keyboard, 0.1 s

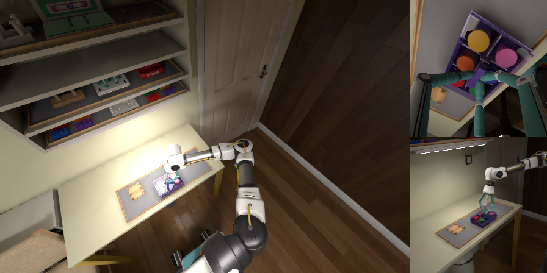R -248 1041 416, -27 95 -18, 57 0 -82, 9, tips 0 -17 198, 6 5 197, -6 5 197. Camera 1112, 0 80 60, 100 0 0

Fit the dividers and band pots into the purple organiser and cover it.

> r1 z2 thumb 0 -1 0 index 1 1 0
